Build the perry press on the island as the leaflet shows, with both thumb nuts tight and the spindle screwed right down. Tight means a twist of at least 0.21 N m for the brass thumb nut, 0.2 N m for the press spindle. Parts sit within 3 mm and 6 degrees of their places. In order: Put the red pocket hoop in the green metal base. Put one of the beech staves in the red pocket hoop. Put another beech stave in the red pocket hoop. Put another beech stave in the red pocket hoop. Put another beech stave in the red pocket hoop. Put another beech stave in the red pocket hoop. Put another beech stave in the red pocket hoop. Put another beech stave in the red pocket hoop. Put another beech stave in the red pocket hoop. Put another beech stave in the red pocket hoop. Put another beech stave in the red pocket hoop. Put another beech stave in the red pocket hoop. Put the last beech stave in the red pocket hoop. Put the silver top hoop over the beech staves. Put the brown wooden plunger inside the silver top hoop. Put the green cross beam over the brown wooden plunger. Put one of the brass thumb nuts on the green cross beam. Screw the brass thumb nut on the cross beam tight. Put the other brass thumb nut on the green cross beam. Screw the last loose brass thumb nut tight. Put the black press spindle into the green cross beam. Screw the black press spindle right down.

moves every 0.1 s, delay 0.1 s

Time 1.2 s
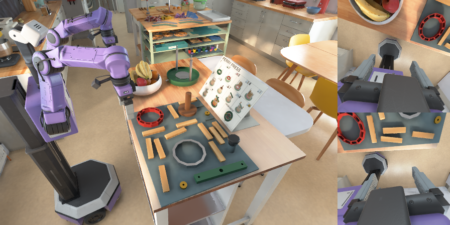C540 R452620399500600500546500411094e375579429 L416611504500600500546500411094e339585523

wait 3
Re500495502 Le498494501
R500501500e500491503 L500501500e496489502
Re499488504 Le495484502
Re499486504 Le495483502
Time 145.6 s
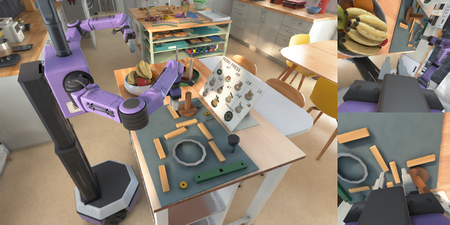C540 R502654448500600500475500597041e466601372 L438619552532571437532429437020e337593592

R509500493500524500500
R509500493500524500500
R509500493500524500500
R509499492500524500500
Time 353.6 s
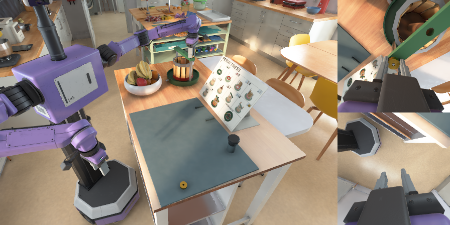C540 R428661357504600507586500448038e348589327 L534634564500600500548500588029e453599560

L500500500500483500514
L500500500500465500512
L500500500500447500500
L499500500500438500500
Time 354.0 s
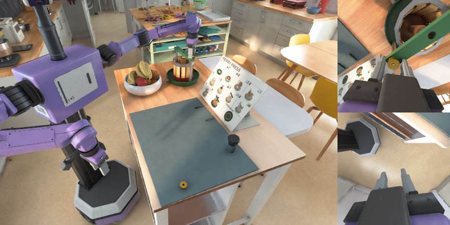C540 R428661357504600507586500448038e348589327 L534634564500600500527500596041e453599560

L499500500500433500500
L499500500501431500500
L500500500501430500500
L500499500500430500500
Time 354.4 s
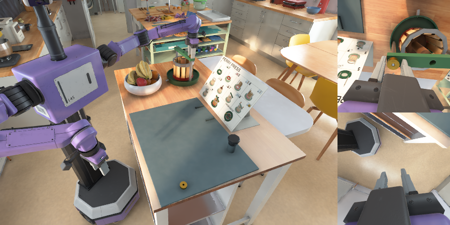C540 R428661357504600507586500448038e348589327 L534634564500600500462500592041e453599560

L500500500500430500500
L500500500500430500500
L500500500500430500500
L500499500500430500500
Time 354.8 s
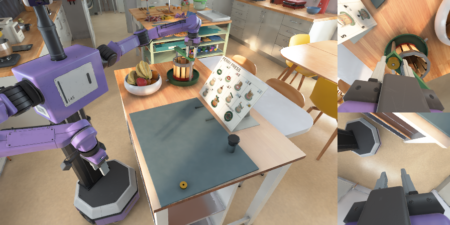C540 R428661357504600507586500448038e348589327 L534634564500600500403500526041e453598560

L499500500500430500500
L500499500500430500500
L500500500500430500500
L500500500500430500500
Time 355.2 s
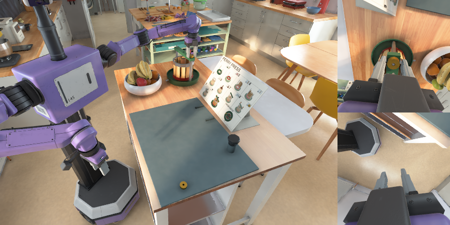C540 R428661357504600507586500448038e348589327 L534634564500600500415500447041e453598560

L500500499500430500500e502503500
L500500499500430500500
L499500500500430500500
L499500500500430500500
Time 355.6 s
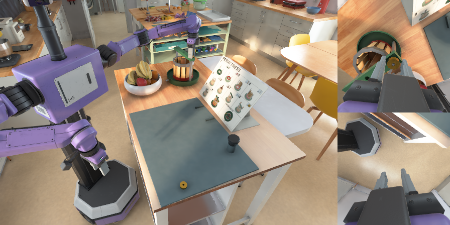C540 R428661357504600507586500448038e348589327 L535634563500600500470500405041e453599560

L499500500500430500500
L500500500499430500500
L500499500500430500500
L500499500500430500500
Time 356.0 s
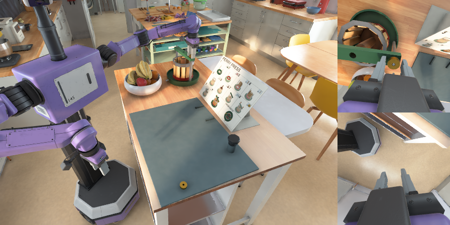C540 R428661357504600507586500448038e348589327 L534634564500600500549500413041e453599560

L500500500500430500500
L500500500500431500500e500505501
L500500500500436500500
L499500501500444500500
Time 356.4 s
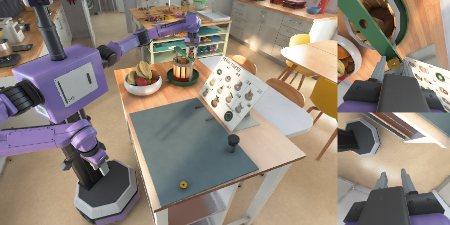C540 R428661357504600507586500448038e348589327 L534634563500600500599500485041e453599560

L500500500500462499500
L500500500500480500500
hold
hold
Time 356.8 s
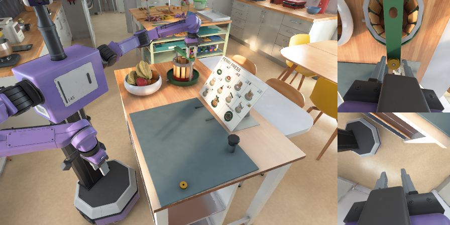C540 R428661357504600507586500448038e348589327 L534634564501600500596499526041e453600560

hold
L500499500500500500460
hold
hold
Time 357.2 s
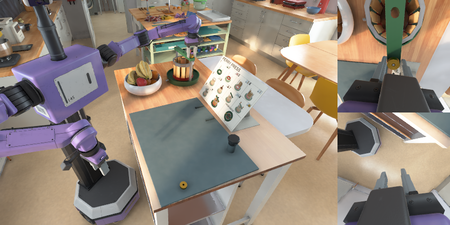C540 R428661357504600507586500448038e348589327 L534634564500600500596500528029e453599560

hold
L500499500500503499500
L500499500500518499500
L500499499500535500500
L500499499500553500500
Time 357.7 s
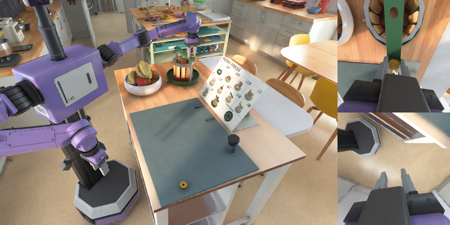C540 R428661357504600507586500448038e348589327 L534634564500600500597500523029e453599560

L500499499500563500500
L499500499500568500500
L499500499500570500500
L499500499499571500500
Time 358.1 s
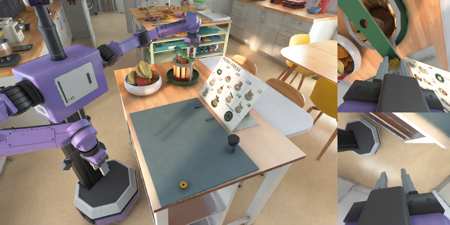C540 R428661358504600507586500448038e348589327 L535634564500600500591500458029e453599560

L499500500499571500500
L499500500499571500500
L499500500499571500500
L499500500499572500500
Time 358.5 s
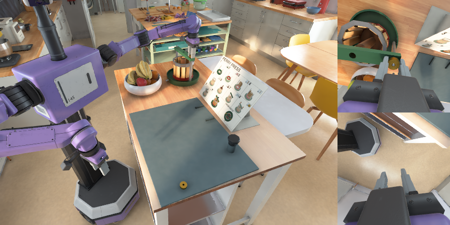C540 R428661357504600507586500448038e348589327 L535634564500600500531500405029e453600560

L499500500500572500500
L499500500500571500500
L499500500500571501500
L499500500500571501500
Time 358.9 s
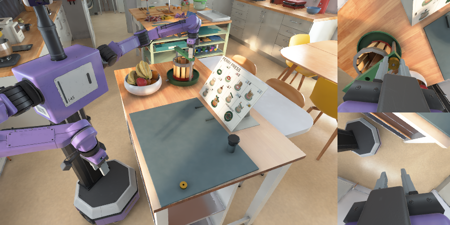C540 R428661357504600507586500448038e348589327 L535634564500600500451500413029e453600560

L499500500500571501500
L499500500500571501500
L499500500500570501500
L499500500500566501500
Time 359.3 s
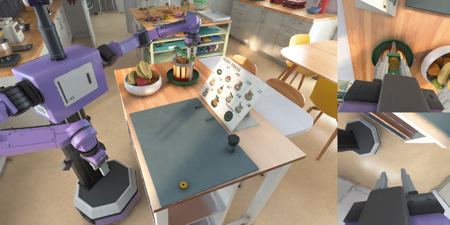C540 R428661357504600507586500448038e348589327 L535634563500600500403500477029e453600560

L499500501500558501500
L499500501500545500500
L499500501500532500500
L499500501500525500500
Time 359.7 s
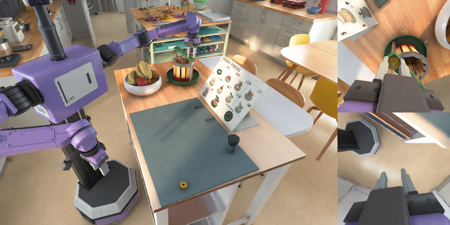C540 R428661357504600507586500448038e348589327 L534634563500600500411500545029e453600560

L500500501500523500500
L500500500500524500500
L500500500500524500500
L500500500500524500500
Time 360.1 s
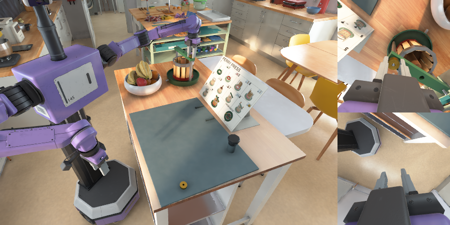C540 R428661357504600507586500448038e348589327 L534634564500600500427500569029e453600560

L500500500500524500500
L500500500500525500500
L500499501500525500500
L500499501500523500500
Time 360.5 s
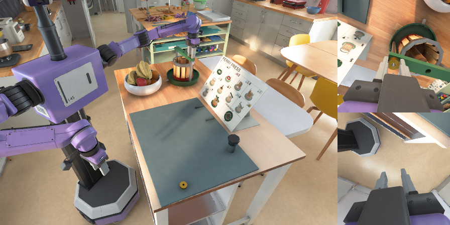C540 R428661357504600507586500448038e348589327 L534634564500600500449500586029e453600560

L500499500500520500500
L500499500500514500500
hold
hold
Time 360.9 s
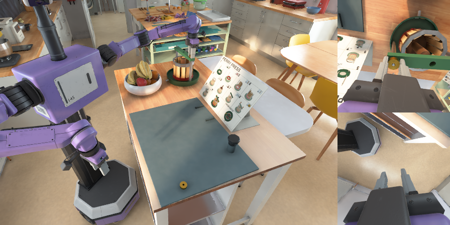C540 R428661357504600507586500448038e348589327 L534634564500600500469500595030e453600560

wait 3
L499499500
hold
hold
L498499499501502500514
L498499499500501500512
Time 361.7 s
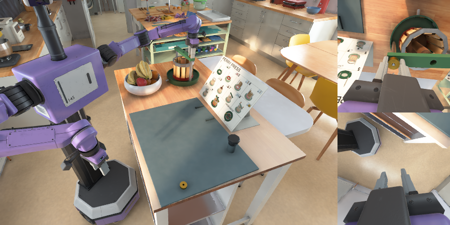C540 R428661357504600507586500448038e348589327 L535634564500600500471500596030e453600560

L499499500500501500500
hold
L500499500
L500497500
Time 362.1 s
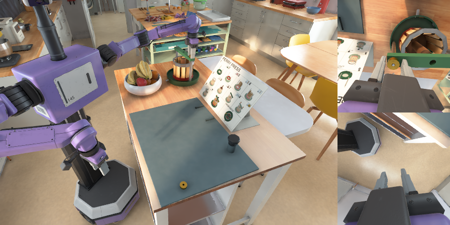C540 R428661357504600507586500448038e348589327 L534634564500600500473500596042e453600560

L500491499
L500483497
L500481488
L501486476500499500500
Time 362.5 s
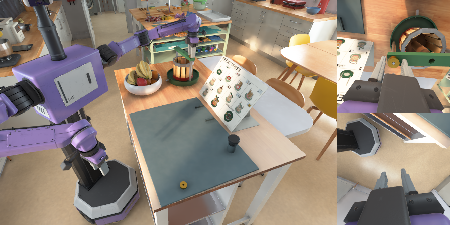C540 R428661357504600507586500448038e348589327 L534632563500600500473500596042e453599560

L503493459500498500500
L504497445
L504499436500497500507
L504500431500497500500
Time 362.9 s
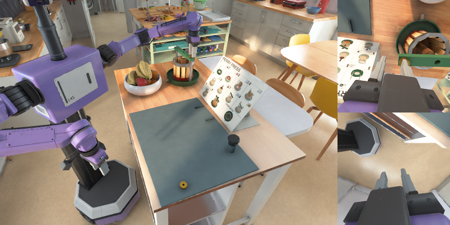C540 R428661358504600507586500448038e348589327 L535628552500600500471500596042e455596558

L504500430500497500500
L504500429500497500500
L504502430499497500500e517484478
L504505430499497500500e518485475
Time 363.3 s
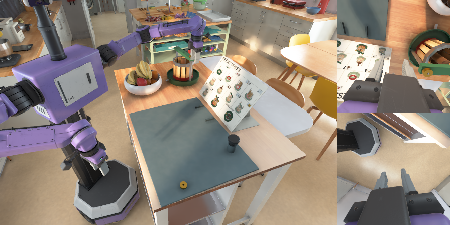C540 R428661357504600507586500448038e348589327 L536628529500600501468499595049e458591553

L505514432499497500500e518489474
L505525435
L504537439499498500500
L504545443499498499500
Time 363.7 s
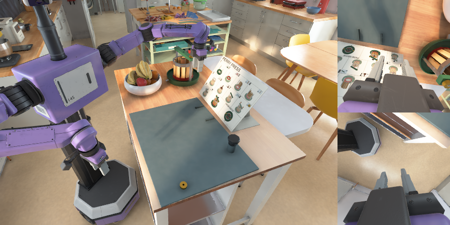C540 R428661357504600506586500448038e348589327 L538632506499600501465499594049e465586545

L504550446499498499500
L504552448499498499500
L503553448499498499500
L503553448499498499500
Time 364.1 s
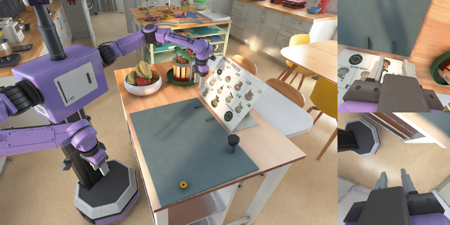C540 R428661357504600506586500448038e348589327 L539647488499600501463499593049e471587535

L503549451500498499500e517515462
L503543457
L503532468
L502518482499499499500
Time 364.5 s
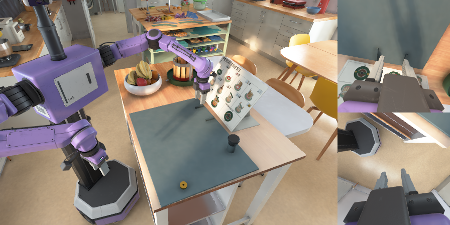C540 R428661357504600507586500448038e348589327 L540664471499600501460499592049e476591522

L501508493
hold
hold
L500500500
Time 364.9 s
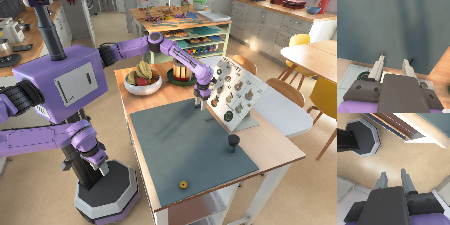C540 R428661357504600507586500448038e348589327 L540669467500600501460499591049e478593518

hold
hold
hold
hold
